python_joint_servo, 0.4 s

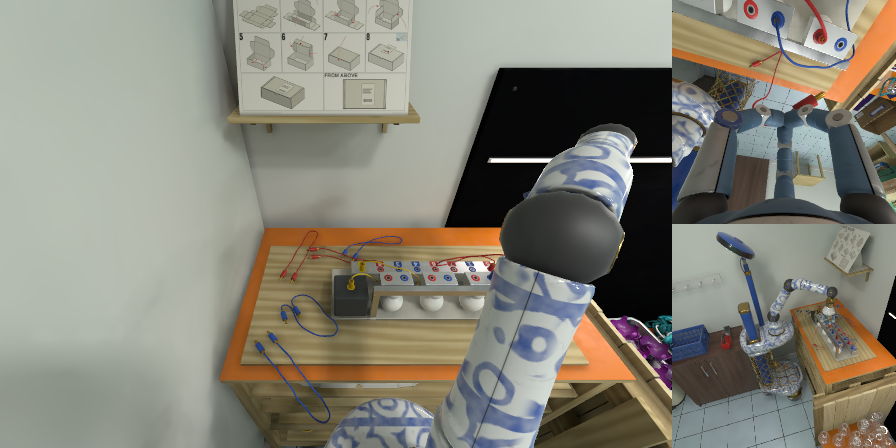R joints 18 27 -29 73 6 87 57, 423 -311 1165, -14 -3 -99, -22 -97 6, 0, tips 0 -6 134, 5 4 134, -7 5 135. Torso joints 573. Base. Head 0 40. Camera 25 151 1607, 76 0 -64, 0 -100 0
arm.servo_j([0.322, 0.474, -0.503, 1.274, 0.099, 1.526, 1.002])
arm.gripper.move(0.000)
arm.move_thumb(0.000, -0.006, 0.134)
arm.move_index(0.005, 0.004, 0.134)
arm.move_middle(-0.007, 0.005, 0.135)
torso.move(0.573)
base.move(0.000, 0.000, 0.000)
head.move(0.002, 0.701)

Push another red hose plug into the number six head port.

arm.servo_j([0.317, 0.675, -0.417, 1.091, 0.277, 1.825, 1.140])
arm.move_thumb(0.000, 0.004, 0.127)
arm.move_index(-0.005, -0.003, 0.125)
arm.move_middle(0.005, -0.003, 0.125)
